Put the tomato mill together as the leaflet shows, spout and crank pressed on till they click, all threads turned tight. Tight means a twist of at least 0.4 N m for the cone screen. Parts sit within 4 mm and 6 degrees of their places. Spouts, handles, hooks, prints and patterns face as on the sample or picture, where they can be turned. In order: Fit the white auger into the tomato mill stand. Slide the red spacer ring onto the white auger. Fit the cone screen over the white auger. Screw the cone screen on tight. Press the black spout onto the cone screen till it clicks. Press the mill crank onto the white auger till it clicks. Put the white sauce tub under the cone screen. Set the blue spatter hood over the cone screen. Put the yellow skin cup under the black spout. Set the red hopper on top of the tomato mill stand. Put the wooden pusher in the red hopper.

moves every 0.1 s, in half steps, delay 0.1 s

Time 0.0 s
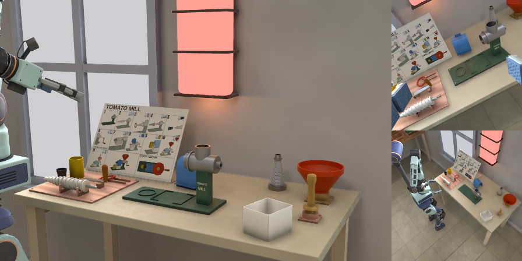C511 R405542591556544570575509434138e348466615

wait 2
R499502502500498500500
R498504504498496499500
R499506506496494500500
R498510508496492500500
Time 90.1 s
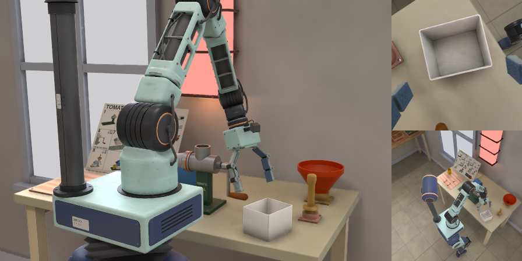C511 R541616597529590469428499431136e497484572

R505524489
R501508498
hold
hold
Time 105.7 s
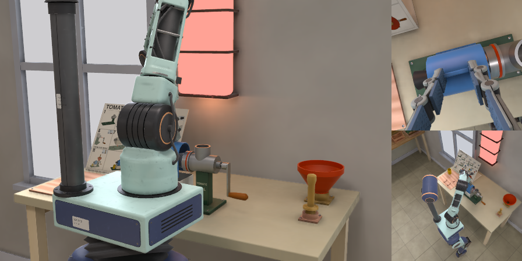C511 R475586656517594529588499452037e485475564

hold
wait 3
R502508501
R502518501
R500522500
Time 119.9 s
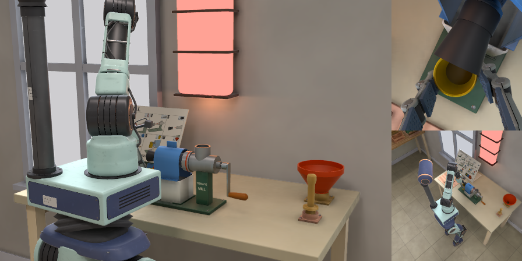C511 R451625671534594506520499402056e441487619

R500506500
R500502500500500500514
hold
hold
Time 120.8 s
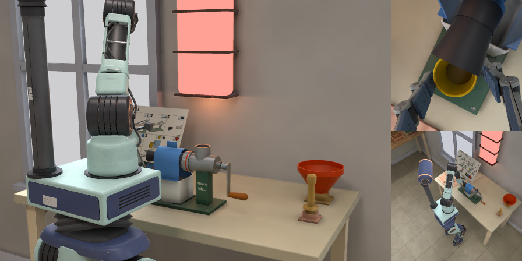C511 R450625671534594506520499402070e440487619

R460438496
R464418492
R487404485500502500500
R516402477498504499460
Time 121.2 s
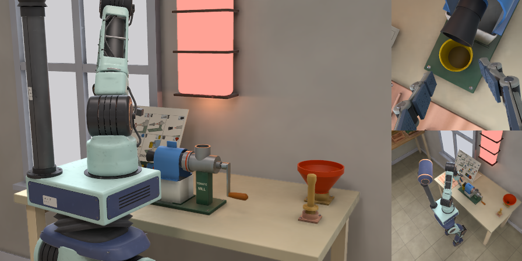C511 R443608669534594507520500402070e440478608

R532402471
R536400471498504499500
R543404472500504500500
R551410472
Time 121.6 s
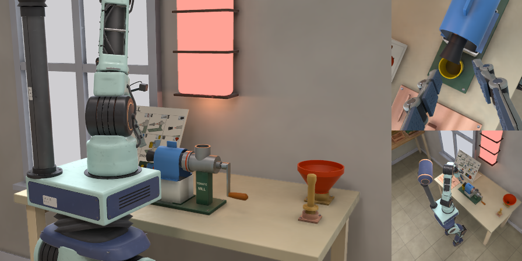C511 R450587663534594506517500401038e443469590

R563418471498504499500
R575430469
R586446473498504499500
R597460474500504500500
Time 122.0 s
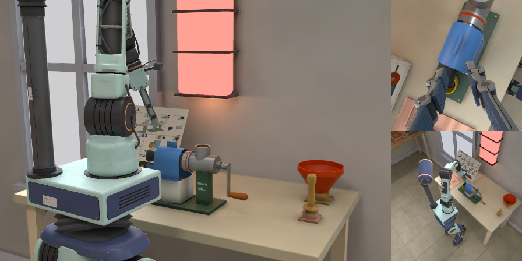C511 R466571656534594505515500401031e444465575

R602480478500504500500
R605494480498504499500
R606508482498504499500
R607520485
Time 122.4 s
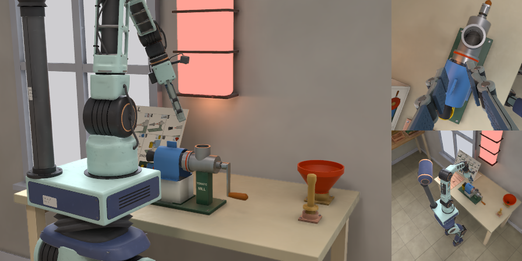C511 R489569652533594503512499401030e447465573

R607526485501502498500
R604526486501504498500
R604528486
R604530488501502498500
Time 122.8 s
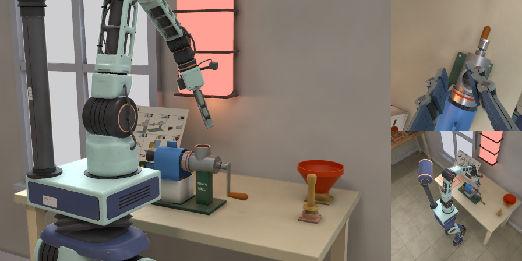C511 R509574649533594503510499401030e452466577

R604530488501502498500
R602528487501502498500
R602528487501502498500
R604528486501504498500
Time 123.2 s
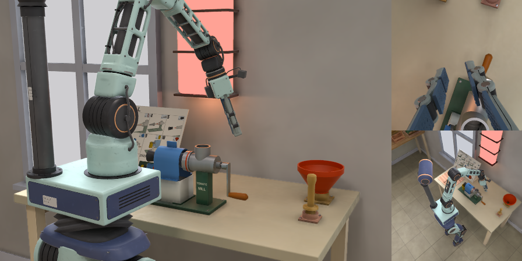C511 R534581646533594502509499400030e464470585

R606528487
R602528487501502498500
R604528486
R604530488501502498500
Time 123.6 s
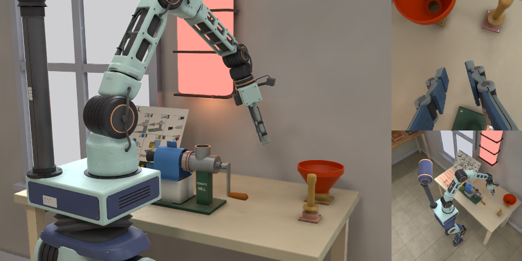C511 R557588643533594501507499400031e478477590

R605530489
R604528488501502498500
R602528487501504498500
R602530487
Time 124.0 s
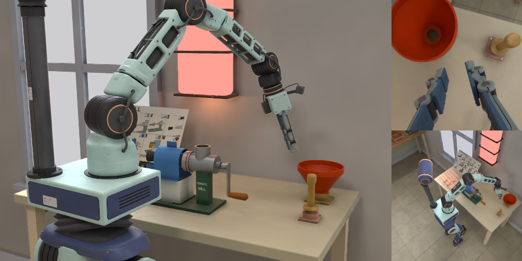C511 R581594640533594501504499400030e494489593

R598530490501502498500
R589532490
R565536494501502498500
R541534498
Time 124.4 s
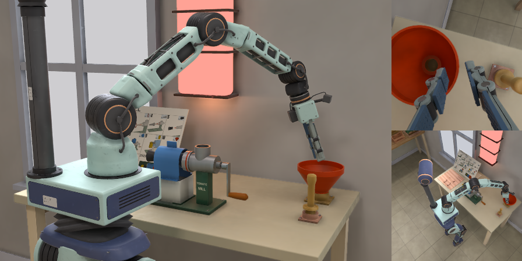C511 R599602637533594500503499400030e507502594

R518520500
hold
hold
R499500502501500498500
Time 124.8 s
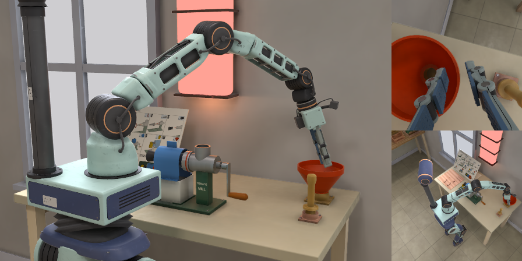C511 R602604637533594500503499400031e509505595

hold
hold
R503514499
R504530500
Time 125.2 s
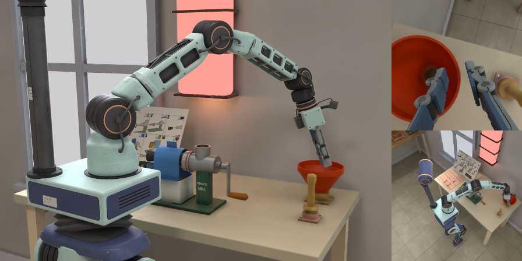C511 R602605637534594501503500400031e509505595

R507538499
R506534501
R504524500
R502512501
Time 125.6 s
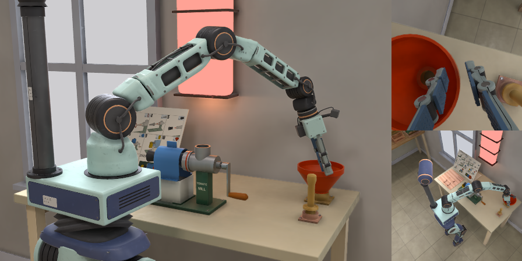C511 R603612637534594501503500400030e511509596

hold
hold
R498500499500500500469
hold
hold
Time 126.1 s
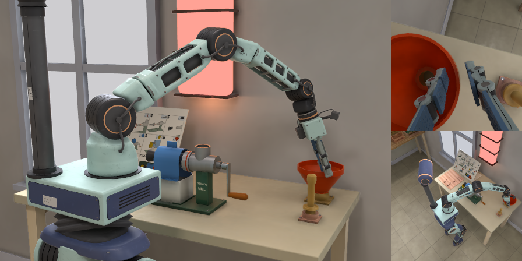C511 R603613637534594501503500400023e511510596

hold
hold
hold
hold
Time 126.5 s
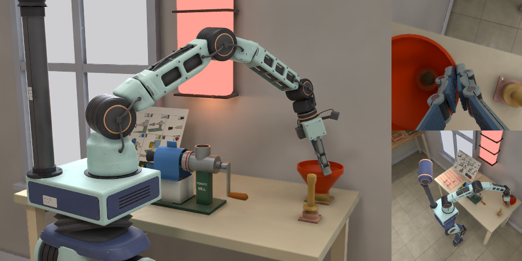C511 R603613637534594501503500400003e511510596

hold
hold
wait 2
Re511502481
Re520504463
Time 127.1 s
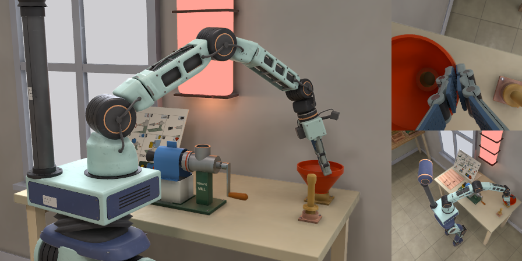C511 R603613637534594500503499400003e512510595

Re524506460
Re523508462
R501500503e523514462
Re522516459
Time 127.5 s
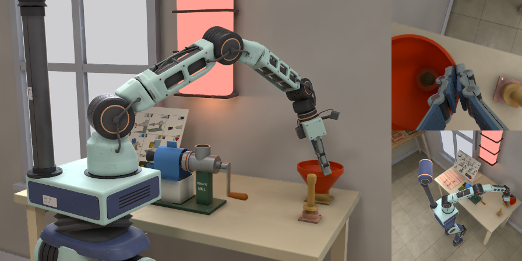C511 R603613637534594500503499400003e516511588

R500498500e522516459
Re521520461
Re521524461
Re523528462
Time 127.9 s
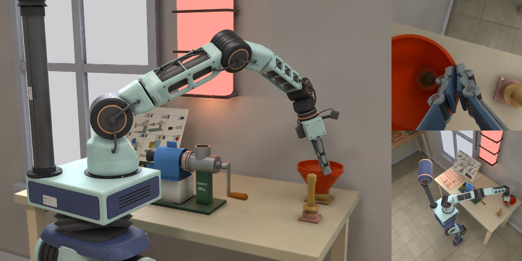C511 R603613637534594500503499400003e522516578

Re522532464
R502492501e516526468
R502472501e504506478
R497450501
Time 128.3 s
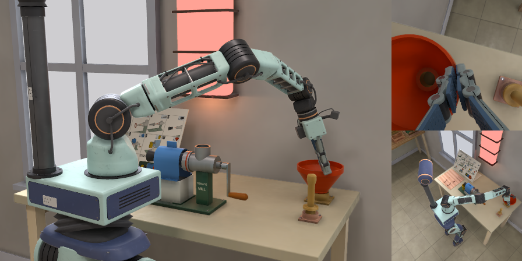C511 R603612637534594500503499400003e525521573

R492430498
R477420498500496500500
R446424496500492500500
R419434492498490499500
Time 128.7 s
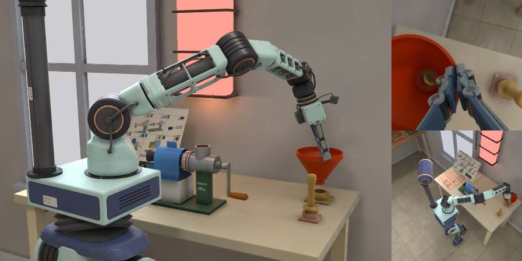C511 R601598637534594501504499400003e522514570

R404440491497488501500
R402446491497488501500e453432459
R402450491497488501500e451438463
R401450490496486503500
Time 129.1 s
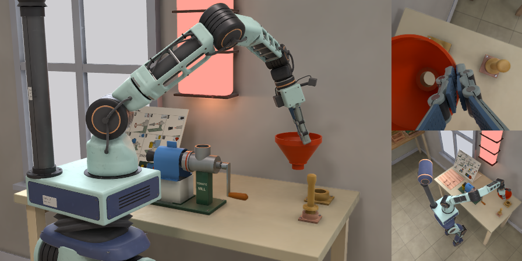C511 R579584635536593503514498401003e509493559

R400450492496486503500
R400450492496488503500
R400450492497488501500
R402450492497486501500e432454476
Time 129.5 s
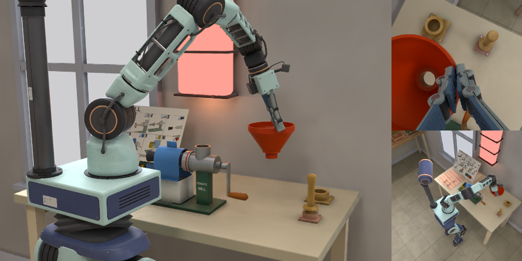C511 R558573633535593504523495403003e494480554

R400448492496486503500
R402450491496488503500
R400454492497488501500
R397458492497486501500e430474471
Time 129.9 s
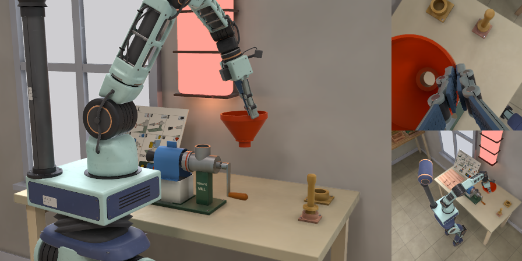C511 R536562631535593506533493406003e476470548

R398460491496486503500e465492457
R404468491496488503500e493506450
R417484493499490502500e503508461
R436504495499492502500
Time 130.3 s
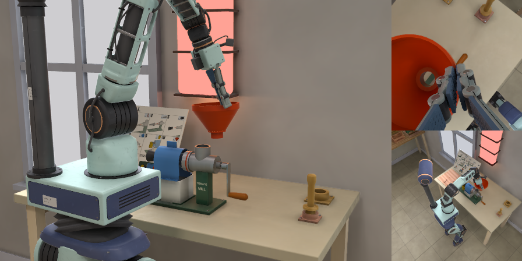C511 R514554629535593507542491410003e471470539

R468526498
R490532502
R499518502
R500504500
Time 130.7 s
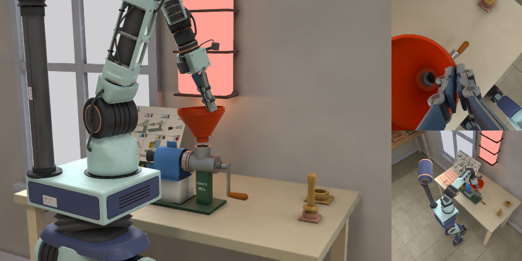C511 R508559628534594507544491411003e471470540

hold
hold
R502506501
R503512499
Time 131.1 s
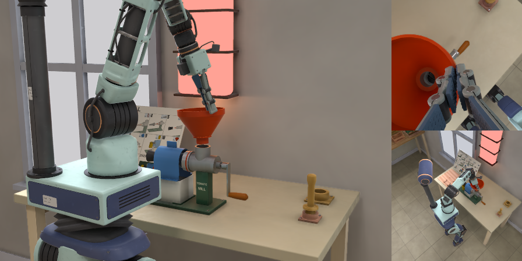C511 R508559628534594508544491411003e471470540

R500514500
R500512500
R501508498504500502500
R503508495505500503500
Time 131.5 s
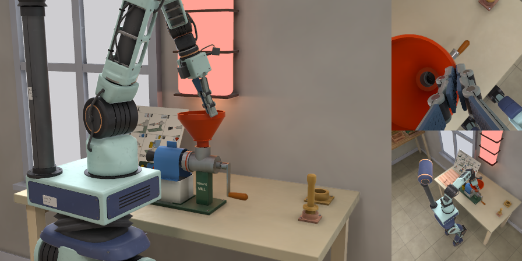C511 R508562628534594507544491411003e471470540

R504508491507500503500
R504508491509500504500
R503508493507500503500
R503506493505500503500e502506483
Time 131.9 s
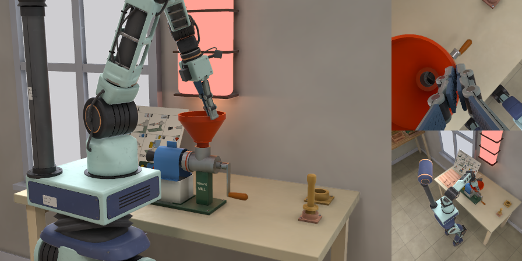C511 R509564627532594512545497411003e474472535

R502504496504500502500
hold
hold
hold
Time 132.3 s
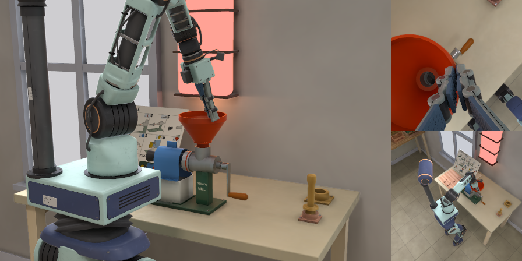C511 R510565626530594515545500410003e474473533

R500506500
R500514500
R500518500
R498516499
R498510499
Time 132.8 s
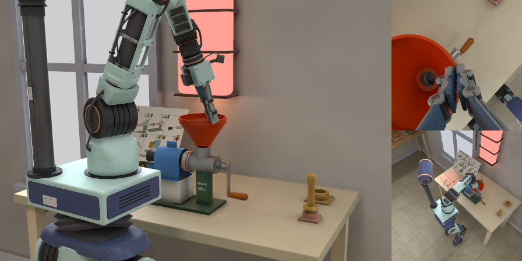C511 R510568626530594515544500410003e474472534

R500504500500500500519
hold
R499500502
hold
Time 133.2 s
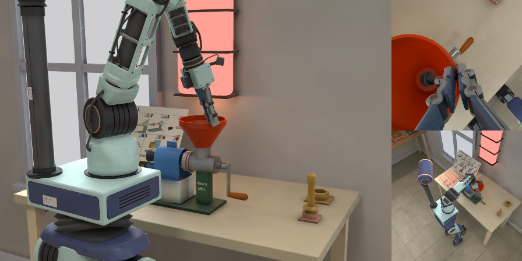C511 R510569626530594515544500410018e474472534

hold
hold
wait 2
R500482500
R505464498
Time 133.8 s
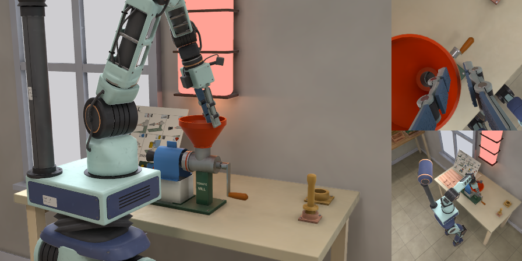C511 R509568626530594515544500410025e474472534

R530458492
R557468488500502500529e510508489
R579490483e512508497
R591512482500504500500
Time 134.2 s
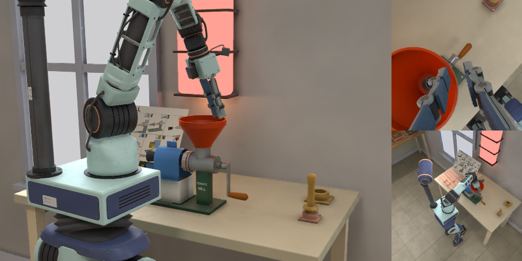C511 R516561625530594515544500410025e476474531

R595528482
R594536481500504500500
R589540481
R589544481499504497500
